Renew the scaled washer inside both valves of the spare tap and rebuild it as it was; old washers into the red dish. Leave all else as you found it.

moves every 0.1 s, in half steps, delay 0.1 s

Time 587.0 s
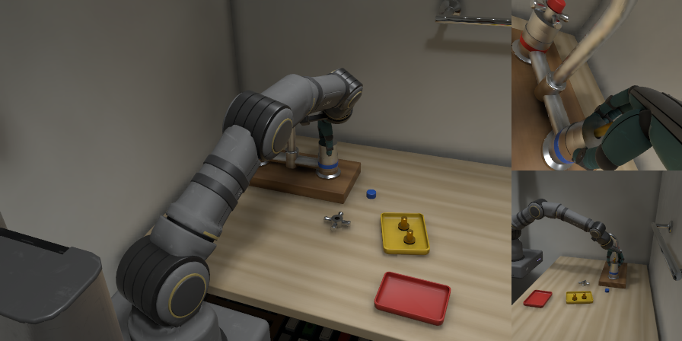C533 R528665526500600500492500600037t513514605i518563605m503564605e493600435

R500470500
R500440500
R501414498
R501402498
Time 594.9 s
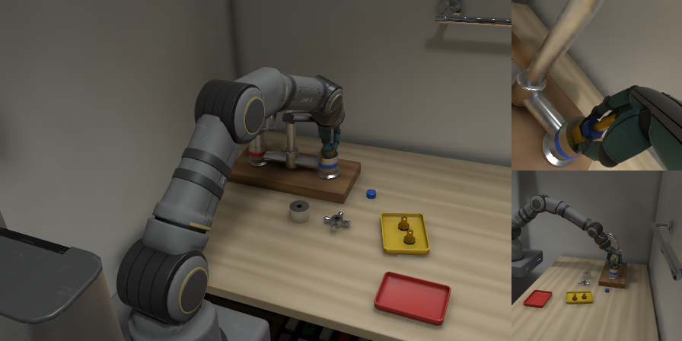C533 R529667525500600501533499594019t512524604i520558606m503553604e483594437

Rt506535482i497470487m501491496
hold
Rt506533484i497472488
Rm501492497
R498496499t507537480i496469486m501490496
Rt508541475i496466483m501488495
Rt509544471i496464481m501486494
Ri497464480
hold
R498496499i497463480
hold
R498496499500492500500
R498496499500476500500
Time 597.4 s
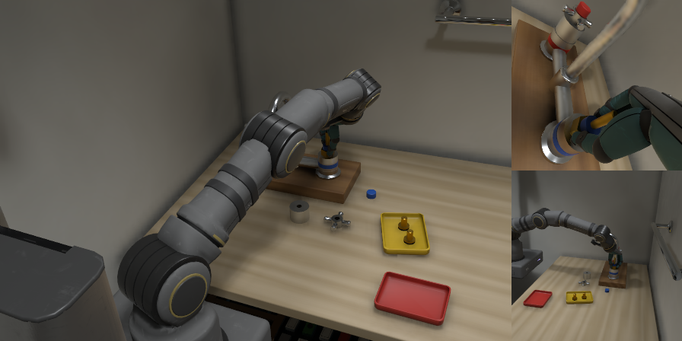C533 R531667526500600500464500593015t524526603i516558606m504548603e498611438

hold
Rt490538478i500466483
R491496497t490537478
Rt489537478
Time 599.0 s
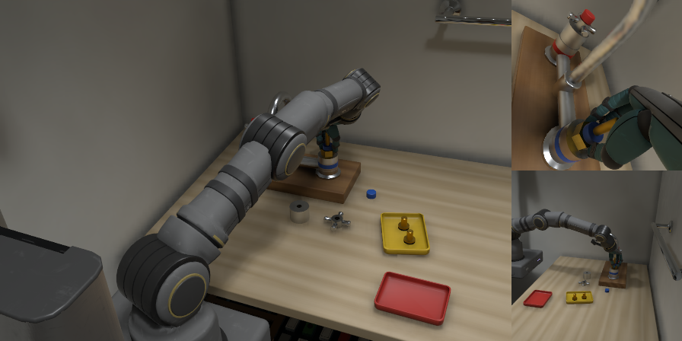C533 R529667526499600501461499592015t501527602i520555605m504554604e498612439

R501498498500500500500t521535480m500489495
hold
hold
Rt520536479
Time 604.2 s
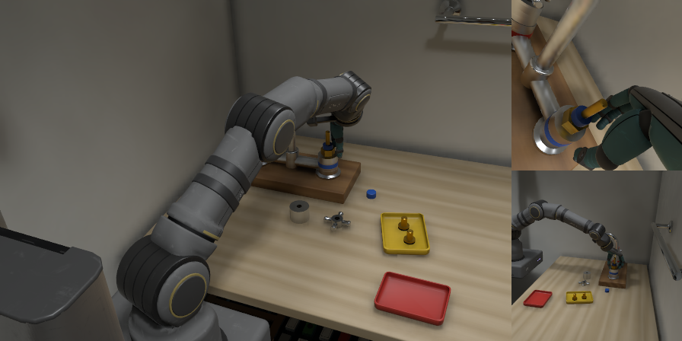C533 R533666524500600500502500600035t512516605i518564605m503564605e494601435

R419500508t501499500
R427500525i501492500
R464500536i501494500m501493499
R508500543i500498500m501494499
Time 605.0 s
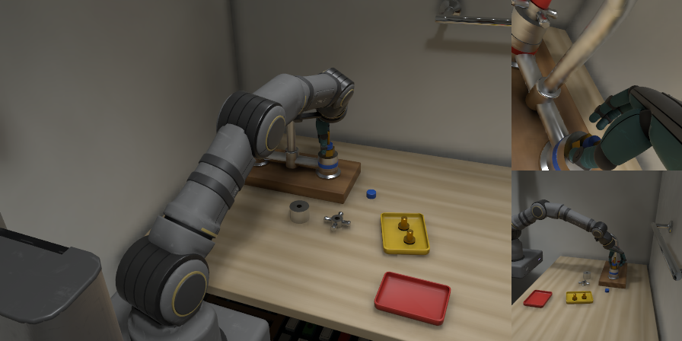C533 R528666529499600499502501600041t518510605i518563606m503563605e491601438

R550500473t494507499
Rt498504500
Rt500501500
hold
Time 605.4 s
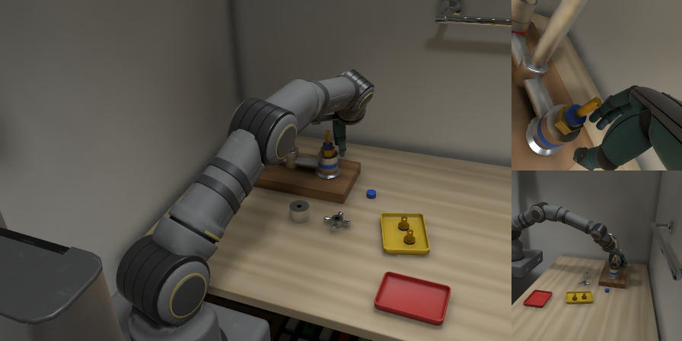C533 R536666526500600500502500600035t512516604i518563606m503563605e495603436

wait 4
R503500499
hold
hold
R502500501
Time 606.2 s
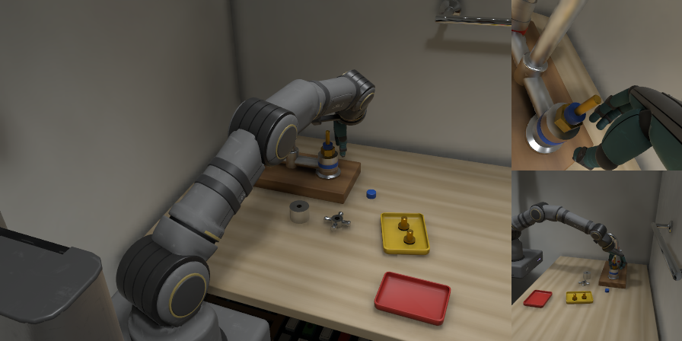C533 R536666525500600500502500600035t513515605i518563606m503563605e495603436

hold
hold
hold
R484500486
R465500473
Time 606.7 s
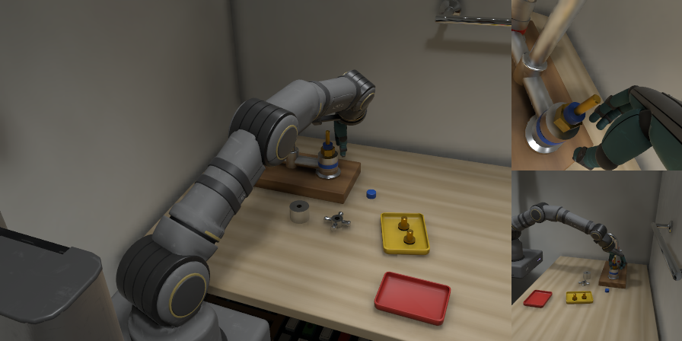C533 R536666526500600500502500600035t513515605i518563606m503563605e495604436

R438498472
R421498485
R417500507500500500500
R427500525i501492499
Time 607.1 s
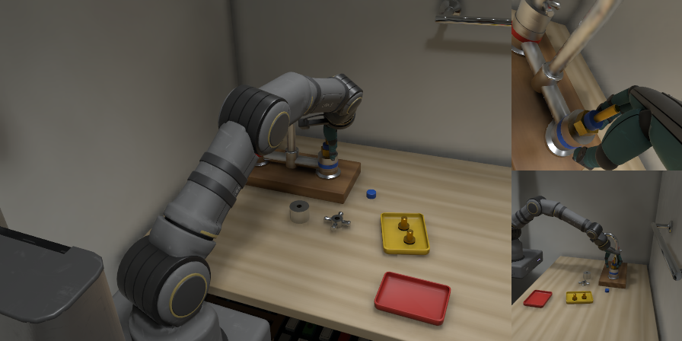C533 R529666523500600500503499600041t513515605i517570606m503567606e492596433

R466500537m501494499
R508500543i500499500m501494499
R549500534m500498500
R575500516
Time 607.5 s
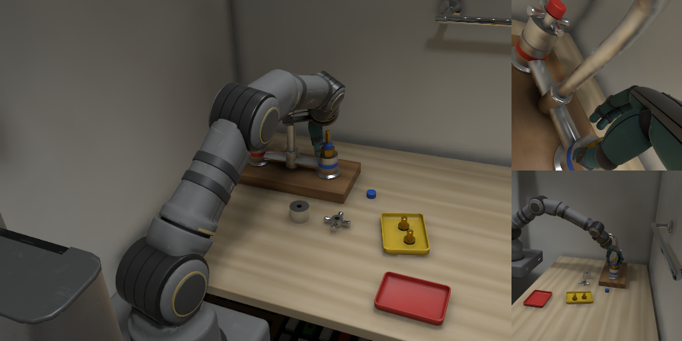C533 R523666528500600500503500600035t513515605i518563605m503563605e488596435

R579500492m500501500
R572498470
R535500459t493506499
R491500454t497503499
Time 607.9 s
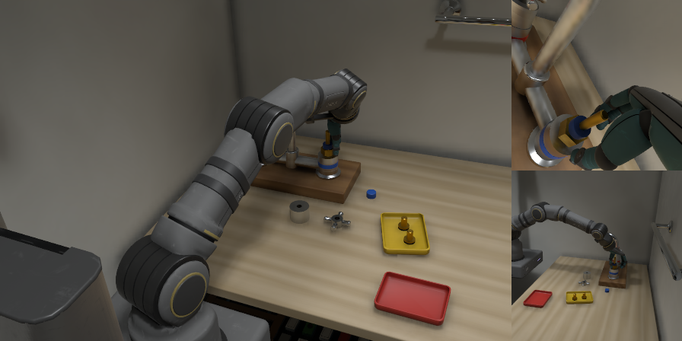C533 R534666527500600500503500600037t514513605i518564605m503563605e493603437

R449498465t499501500
R424498482t501500500
R419500508
R427500525i501492499
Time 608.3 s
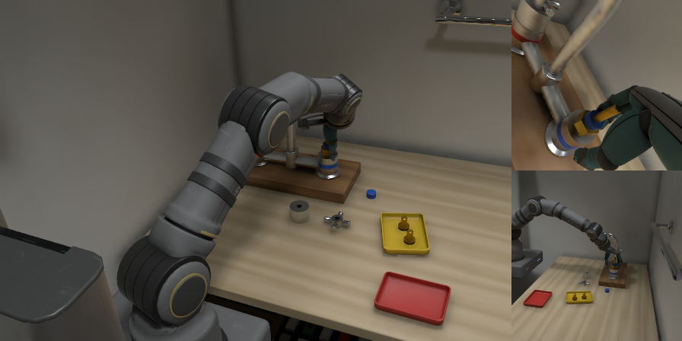C533 R529666523501600501503499600041t512515604i517570606m503567606e492596433

R466500537i501494499m501493499
R508500543i500499500m501494499
R549500534m500498500
R577500516m500501500
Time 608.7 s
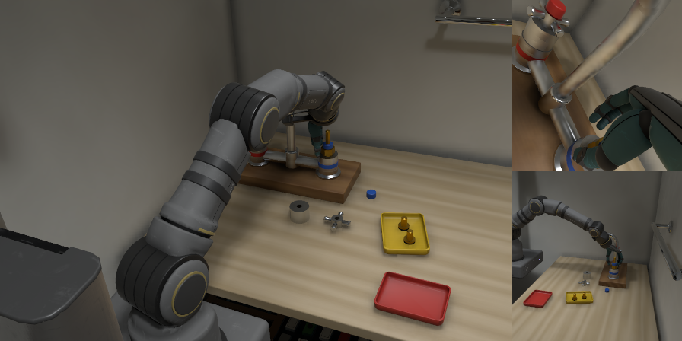C533 R523666528500600500503500600035t513515604i518563605m503563605e489596435

R580500490m500501500
R572498470
R535500459t493507500
R491500454t497503500
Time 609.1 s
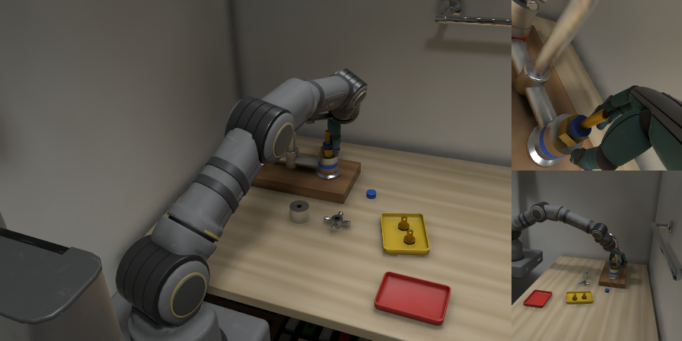C533 R534666527500600500503500600037t514514604i518564605m503563605e493603437

R449498465t499501500
R424498482t501500500
R419500508e458464500
R427500525i501492499
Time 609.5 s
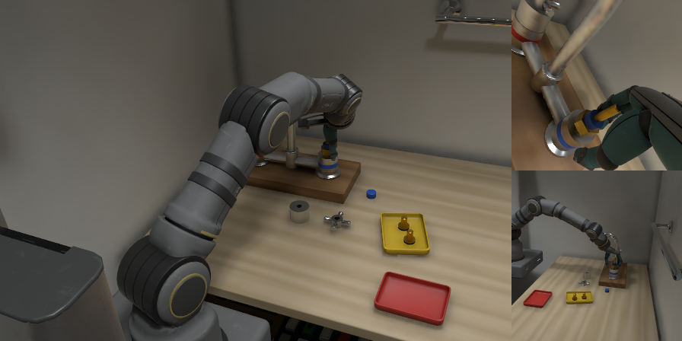C533 R529666523501600501503499600041t512515605i517571606m503567606e492596432

R466500537i501494499
R508500543i500498500m501494500
R551500535i500500501m500498500
R575500516m500499500
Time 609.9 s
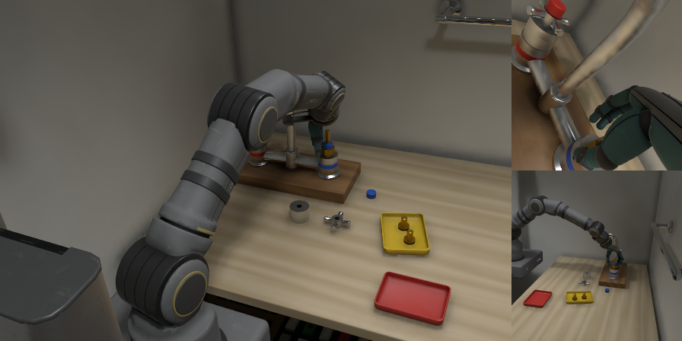C533 R523666528500600500503500600035t513515605i518563605m504563605e488596436

R580500490i500501500m500501500
R570498470
R531500460t496506499
R490498456t499502500
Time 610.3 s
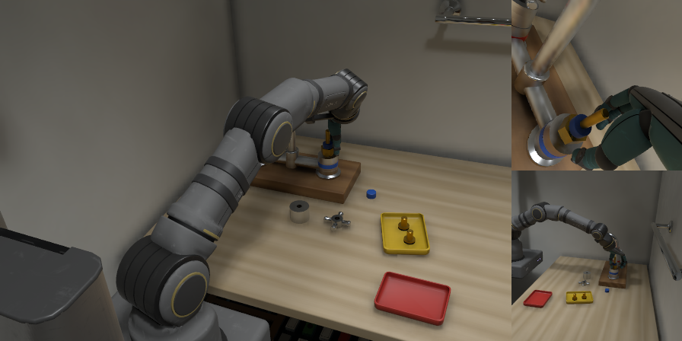C533 R534666527500600500503500600037t513514605i518564605m504563605e493603438

R451498466
R423500484
R420500506
R433500521i501492500
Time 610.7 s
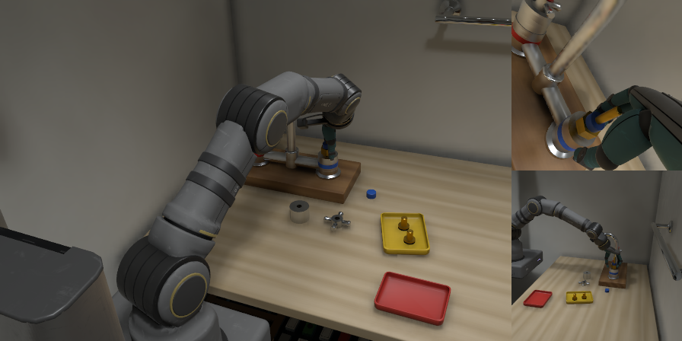C533 R528666523501600501503499600041t512515605i517570606m503567606e491596433

R484498522i500494500m501494499
R532496518i500498500
R546496508m500499500
Ri500501500
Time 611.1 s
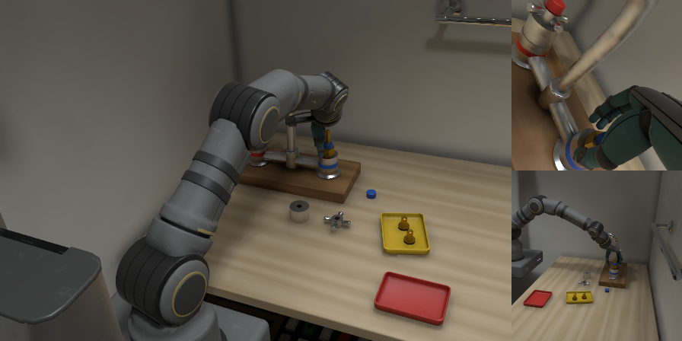C533 R525666526500600500503500600035t512515605i518563605m504564605e489595435

R515498499
hold
hold
hold
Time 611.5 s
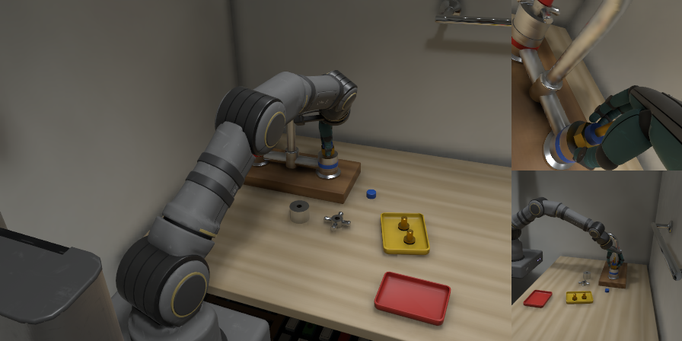C533 R528665526500600500503500600035t512515605i518563605m504563605e490598435

Rt500503500i500497500m500497500
Rt500505500i500495500m500495500
Rt500505500i500495500m500495500
Rt500505500i500494500m500495500
Rt500502500i500495500m500495500
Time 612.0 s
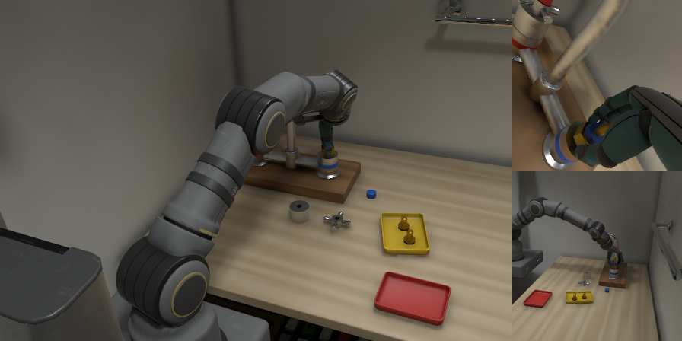C533 R528665526500600500503500600027t513519605i518559606m504559605e491598435

Rt500504499i500497499m500499499
Rt501509498i500496499m500499499
Rt501511497i500495498m500499499
Rm500498499
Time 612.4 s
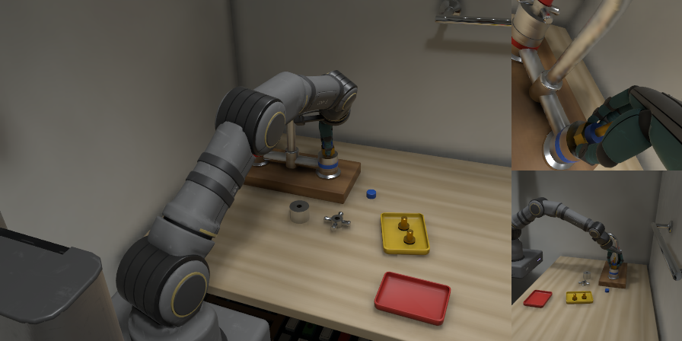C533 R528666526500600500503500600025t513520605i518558605m504558605e491598435

Rt501510498i499493498m500496499
hold
Rt501510498
Ri500492498
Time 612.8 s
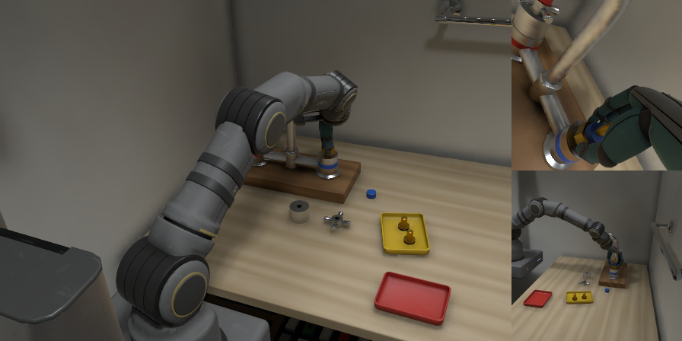C533 R528666526500600500503500600024t513521604i518558605m504558605e491598435

Rt501511497
hold
Rt501512497m500496499
R500494500
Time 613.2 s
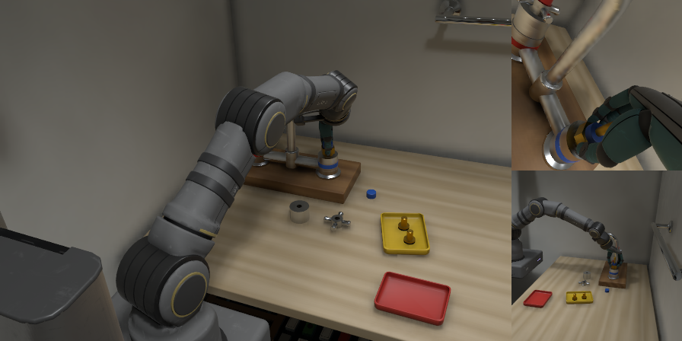C533 R528666526500600500503500600023t513521604i518557605m503558605e491598435

R500490500i499492498
hold
R500492500t501513497
Ri499491498
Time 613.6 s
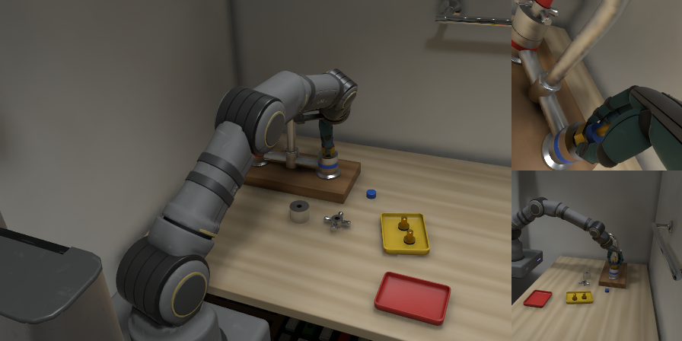C533 R528665526500600500503500600023t513522604i518557605m503557605e490598435

Rm500495499
hold
hold
R501486498
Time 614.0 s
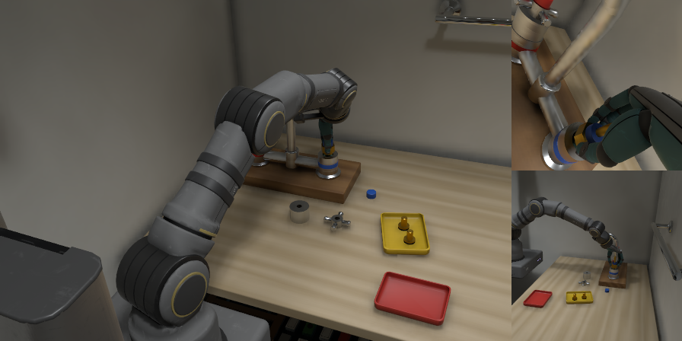C533 R528664526500600500503500600023t513522604i517557605m503557605e490598435

R501474498
R503462499
R508458496
R525468483500504500500
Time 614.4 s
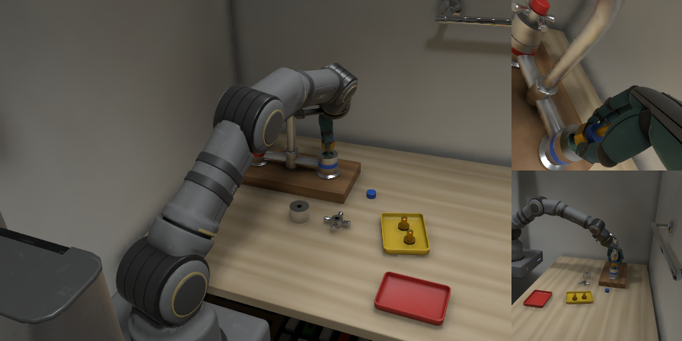C533 R528661526500600500503500600023t513521604i517557605m503557605e490597435

R549484469500508500500
R574508452500512500500
R593530441500516500500
R600554438500516500500
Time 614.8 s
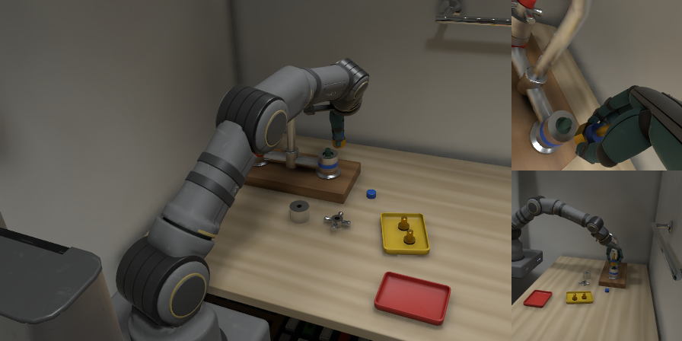C533 R535659521500600500506500600023t513521604i517557605m503557605e491596433

R600570438500518500500t500513497m501495498
R598580439500516500500
R595586440500516500500
R590588443500514500500
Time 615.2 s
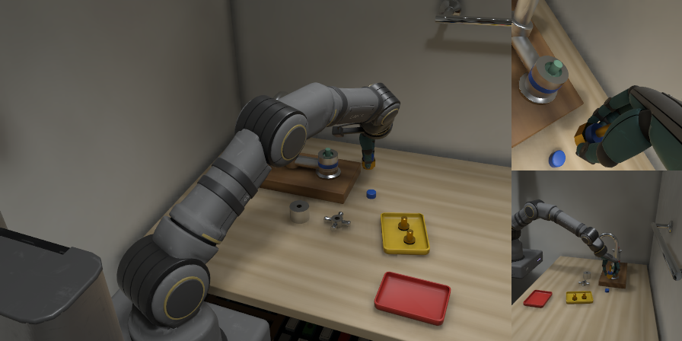C533 R551670512500600500515500599023t512521605i517557605m504557605e498600430

R582588448500514500500
R560576462
R538558475
R519534488501504498500
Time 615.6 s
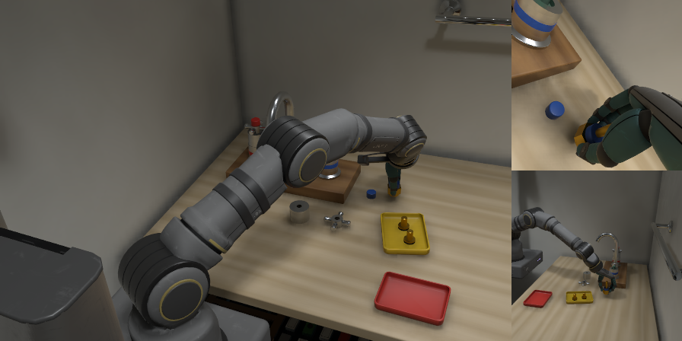C533 R563683504500600500522500598023t512521605i517557605m504557605e505608428

R508516494
hold
hold
hold
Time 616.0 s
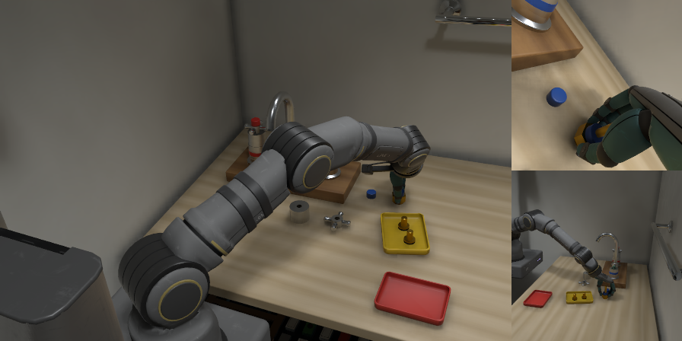C533 R565686503501600500523500597023t512521605i517557605m504557605e507611428

hold
R500500500500498500500t501507498i500496499m500498499
R500500500499496502500t501500500i500499500m500499500
Rt500499500i500501500m500501500
Rt500499500i500502500m500502500
Rt500498500i500503500m500503500
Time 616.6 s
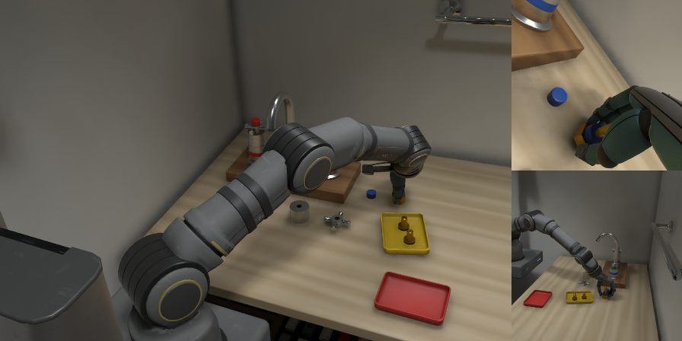C533 R565686503500600500522500598025t512519605i518557605m504557605e507612428

R500496500t500498500i500503500m500503500
R498486499t500493500i500507500m500507500
R495468502500502500500t500494500
R476442513500498500500t500496500i500504500
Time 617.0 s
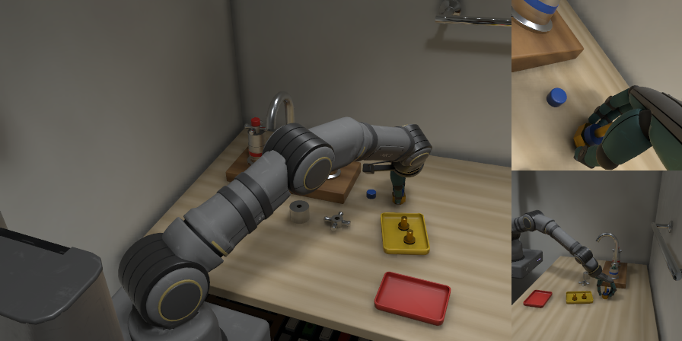C533 R564685503500600500522500598035t512515605i518563605m504563605e507612428

R457418527500492500500
R432404544500484500500t501500500
R413404554500478500500
R397414563500474500500
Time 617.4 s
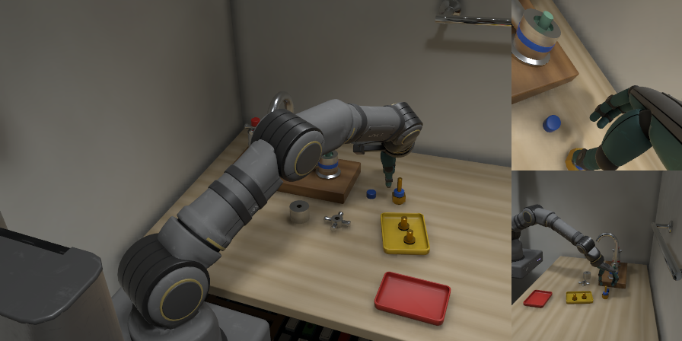C533 R558673507500600500517500598040t512513605i518565605m503566605e503605428

R389430569500472500500
R383452573500470500500
R383474573500470500500
R402488563500476500500
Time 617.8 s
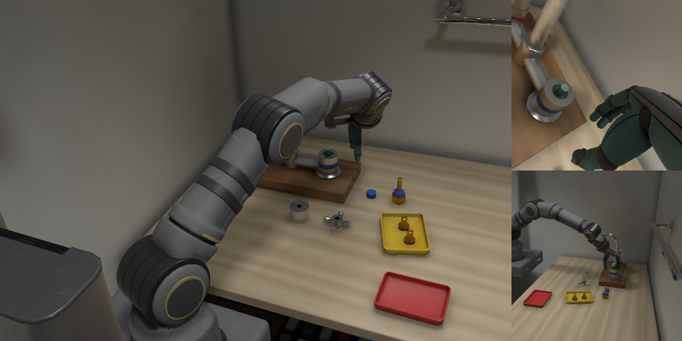C533 R541663518500600500503500600040t513513605i518565605m503566605e497599431

R424496547500482500500
R454498528500488500500
hold
hold
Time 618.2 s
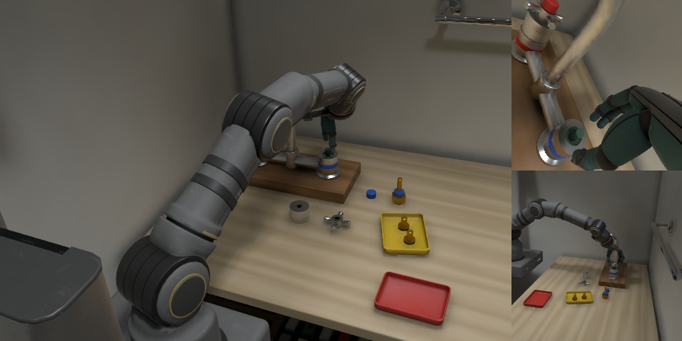C533 R529662525501600500493500600040t513513605i518565605m503566605e493599435

hold
hold
hold
R500512500t500505500i500495500m500495500
R500524500
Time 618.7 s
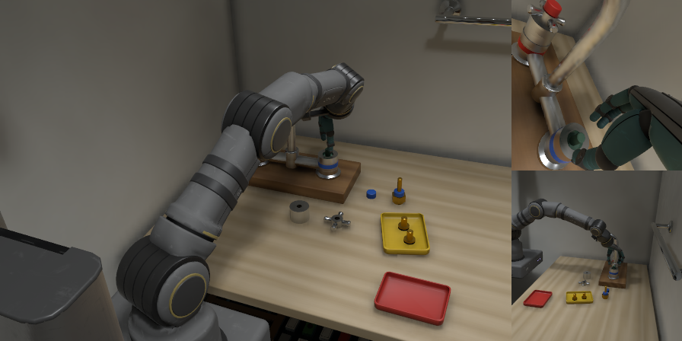C533 R529662526500600500492500600040t513513605i518565605m503566605e493600435

R500530500t500505500i500495500m500495500
R501528498t500505500i500495500m500495500
Rt500505500i500495500m500495500
Rt500505500i500495500m500495500
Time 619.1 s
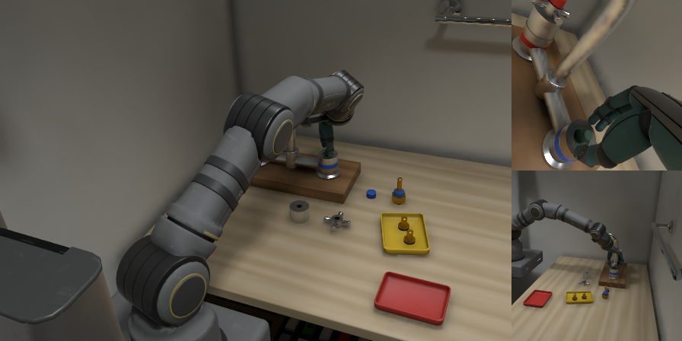C533 R529666526500600500492500600028t513519605i518559605m504559605e493601435

Rt500505500i500494500m500495500
R502500501t500505500i500495500m500495500
Rt500505500i500494500m500495500
Rt500505500i500494500m500495500
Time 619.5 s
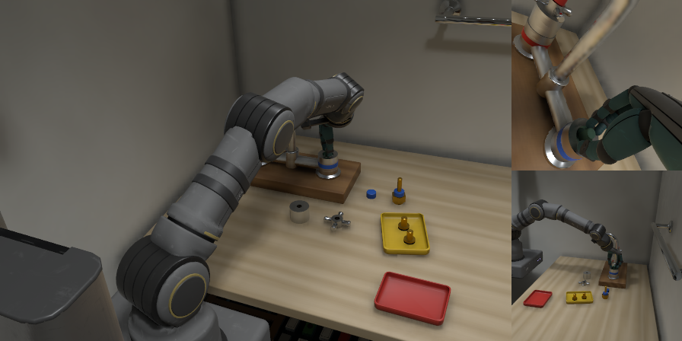C533 R529667526500600500492500600016t513524605i518552606m504554605e494601435

R500500500t500505500i500494500m500495500
Rt500505500i500494500m500495500
Rt500501500i500499500m500494500
Ri500500499m500494500
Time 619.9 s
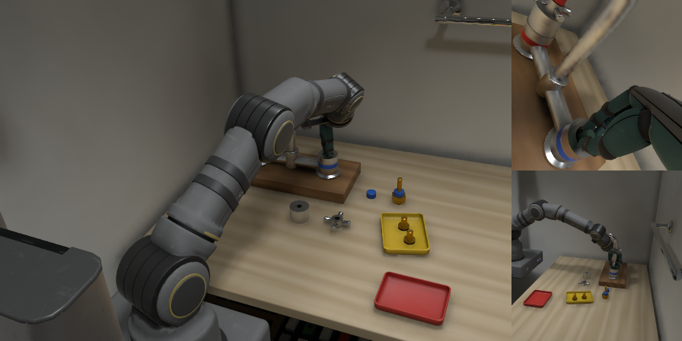C533 R529667526500600500492500600008t513528605i518548607m504548606e494601435

Rt500504499i500497499m500498500
Rt500509498i499492498m500500499
Rt501512496i499490497m500500498
Rt501511497m500499498
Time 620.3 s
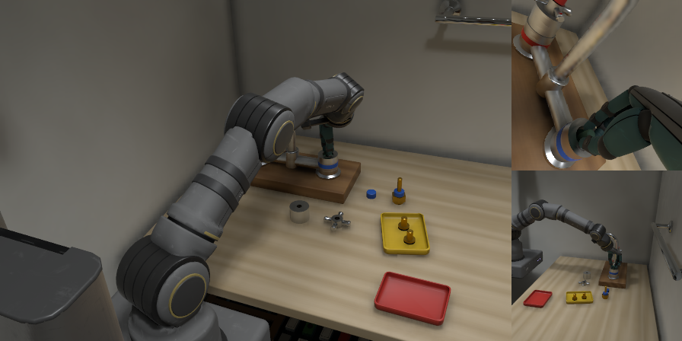C533 R529667526500600500492500600005t513529605i518548606m503546606e494601435

R500496500t501510497m500498499
R500486500
R500474500
R501464498
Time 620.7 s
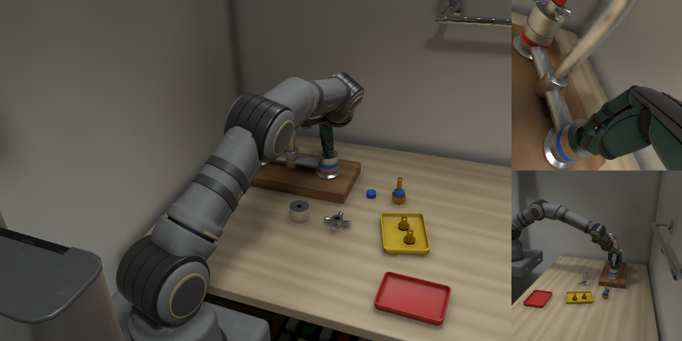C533 R529666526500600500492500600005t512529605i518548606m503546605e493601435

R502460494t502510497i499491497
R506468477t502511497
R511482451499500502500
R518492417
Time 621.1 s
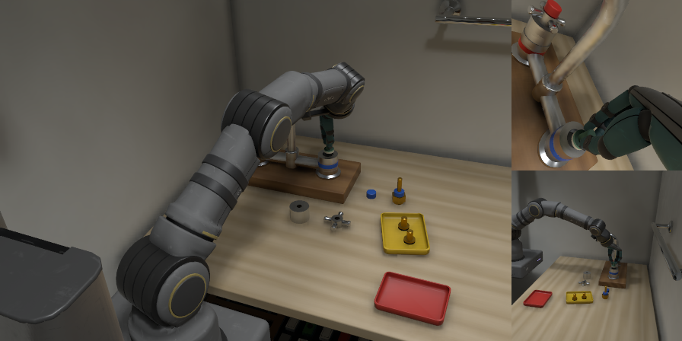C533 R529661524501600500492500600005t512529605i518548606m503546605e493599434

R524498390
R531498371
R529498362i500489496
R530500360t502512496m500497498e487446421
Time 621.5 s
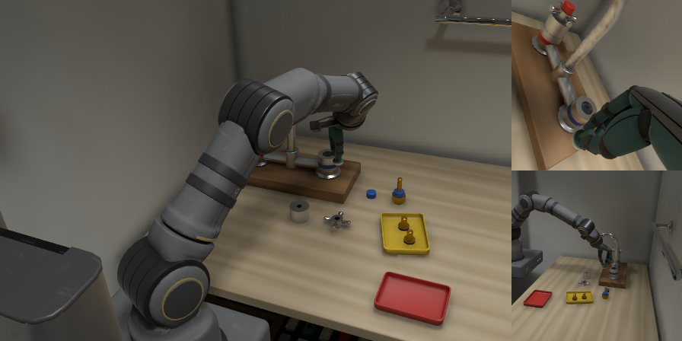C533 R533661508500600500492500600005t512529605i518548606m503546605e493591424

R531500358e483454426
R531500358t502513496i498489496
R531500358
R531500358
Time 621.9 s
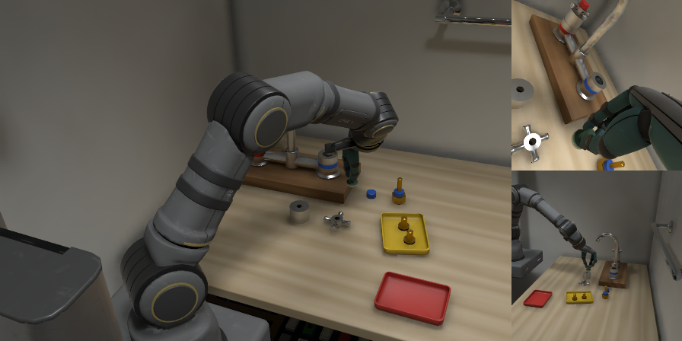C533 R538661486500600500492500600003t512530605i519547606m503545604e491583412

R530500360
R530500360
R530502360
R530514360
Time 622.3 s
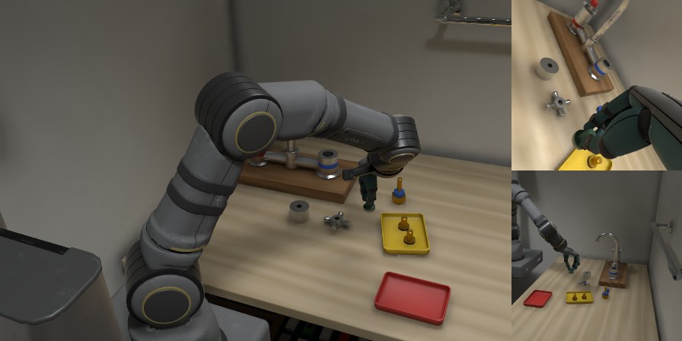C533 R542661464500600500492500600004t512530605i518548606m503545604e488579403

R531528363
R529550370t503510496i499490496m501499500
R527566380t503509497m501500500
R522568402
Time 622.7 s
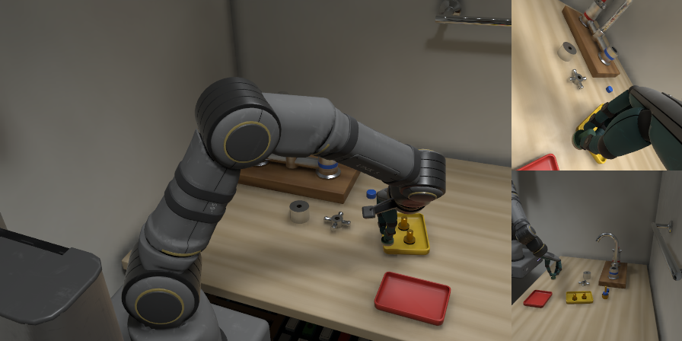C533 R547665443500600500492500600004t512530605i518548606m503545605e488578397

R516558423i499491497
R510538453
hold
hold
